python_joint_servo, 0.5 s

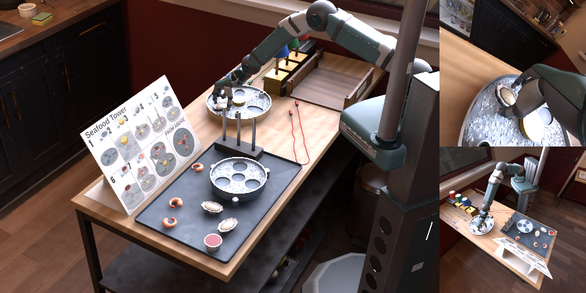R joints -30 63 77 2 12, 648 370 894, -5 12 -99, 94 35 0, 35, tips 15 12 125, 15 81 125, 6 43 74. Torso joints 744. Base. Camera -990 1106 2016, 73 -33 -60, -41 -91 -1
arm.servo_j([-0.530, 1.104, 1.345, 0.035, 0.216])
arm.gripper.move(0.035)
arm.move_thumb(0.015, 0.012, 0.125)
arm.move_index(0.015, 0.081, 0.125)
arm.move_middle(0.006, 0.043, 0.074)
torso.move(0.744)
base.move(0.000, 0.000, 0.000)

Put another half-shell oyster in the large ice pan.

arm.servo_j([-0.541, 0.982, 1.414, 0.087, 0.180])
arm.move_middle(0.006, 0.044, 0.073)
